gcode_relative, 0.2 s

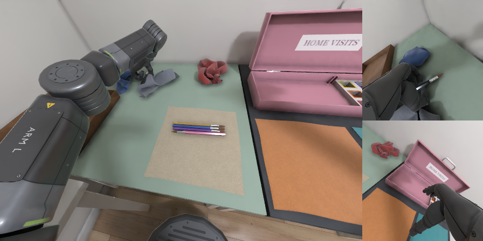R 504 -332 973, 0 0 -100, 100 0 0, 96, tips 15 -12 123, 21 106 124, 4 106 125, -13 107 122, -28 104 102. L 756 322 779, 12 2 -99, 8 -100 -1, 10, tips 18 -29 106, 18 -65 108, 6 -44 74, -10 -40 66, -21 -39 60. Base. Head 12 32. Camera 262 17 1116, 59 17 -79, 19 -98 -7

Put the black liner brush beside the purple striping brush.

T2 G91 G1 X-0.1 Y-0.3 Z-2.5
